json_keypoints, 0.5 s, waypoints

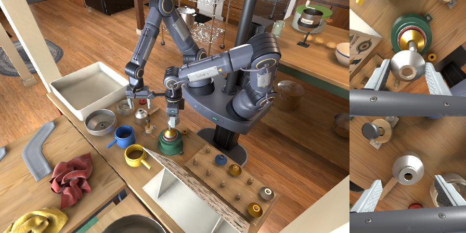R 429 -260 891, 0 0 -100, 71 -71 0, 86. L 434 0 983, 0 0 -100, -76 -65 0, 56. Base. Camera 883 454 1670, -49 -49 -72, -70 71 0
{"right": {"points": [429.2, -259.9, 1011.3, 392.1, -222.7, 891.1, 466.8, -297.6, 891.4]}, "left": {"points": [433.8, -0.7, 1103.1, 405.0, -24.8, 982.9, 463.1, 24.6, 983.3]}, "base": [0.0, 0.0, 0.000]}

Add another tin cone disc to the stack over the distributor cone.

{"right": {"points": [429.3, -260.2, 1011.1, 392.1, -222.9, 891.0, 466.9, -297.9, 891.3]}, "left": {"points": [437.6, -19.9, 1094.9, 410.7, -43.3, 974.7, 465.9, 3.6, 975.1]}, "base": [-0.1, -0.2, 0.000]}
